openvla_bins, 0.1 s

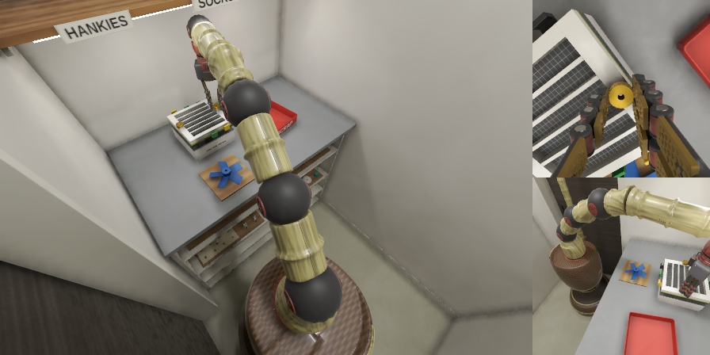R -216 -316 936, -1 59 81, 99 -10 8, 25. Base. Camera 1513, 0 -60 -80

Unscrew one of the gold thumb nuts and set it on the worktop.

128 124 124 128 128 128 31 128 128 128
